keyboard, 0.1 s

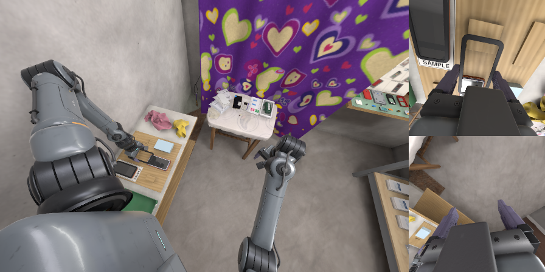R 284 625 181, 0 100 0, 61 0 -79, 94. L -421 849 315, 0 100 0, 31 0 95, 79. Base. Camera 911, 0 88 47, 100 0 0

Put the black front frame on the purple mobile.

L> d20 s7 x2
